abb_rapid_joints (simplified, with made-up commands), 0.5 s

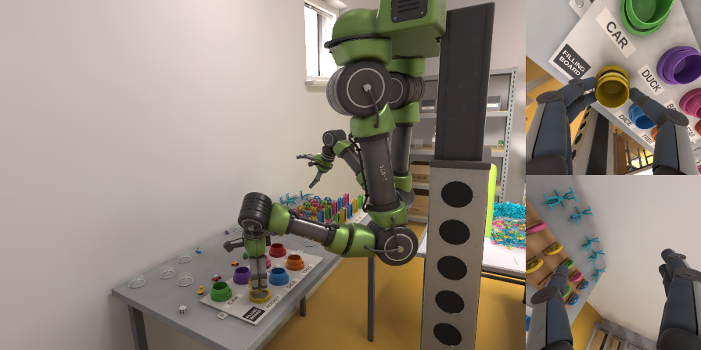R joints 17 -5 138 0 -109 0, 515 -355 224, 86 -27 -43, 42 -13 90, 126, tips 0 -75 146, 12 74 147, -12 74 147. L joints 36 -19 131 41 -103 109, 329 314 60, 0 0 -100, 68 -74 0, 41, tips 0 29 145, 12 -29 146, -12 -29 146. Torso joints 593. Base. Camera -166 953 532, 57 -80 -21, -82 -57 -6
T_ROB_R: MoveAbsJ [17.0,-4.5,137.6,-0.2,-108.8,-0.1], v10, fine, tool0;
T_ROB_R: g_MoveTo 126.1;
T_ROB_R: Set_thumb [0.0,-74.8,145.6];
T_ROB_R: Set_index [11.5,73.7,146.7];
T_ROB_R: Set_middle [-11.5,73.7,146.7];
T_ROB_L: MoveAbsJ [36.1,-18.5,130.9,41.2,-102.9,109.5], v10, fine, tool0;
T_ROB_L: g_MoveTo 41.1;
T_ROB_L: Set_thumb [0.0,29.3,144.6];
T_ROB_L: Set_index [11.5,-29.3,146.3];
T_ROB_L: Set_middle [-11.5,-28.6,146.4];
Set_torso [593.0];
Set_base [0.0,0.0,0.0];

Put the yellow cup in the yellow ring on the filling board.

T_ROB_R: Set_index [11.5,73.6,146.8];
T_ROB_R: Set_middle [-11.5,73.6,146.8];
T_ROB_L: MoveAbsJ [36.2,-19.9,128.0,40.6,-99.9,106.6], v50, fine, tool0;
T_ROB_L: g_MoveTo 46.6;
T_ROB_L: Set_thumb [0.0,33.0,144.7];
T_ROB_L: Set_index [11.5,-32.6,146.3];
T_ROB_L: Set_middle [-11.5,-31.8,146.4];
Set_base [0.0,0.1,0.0];
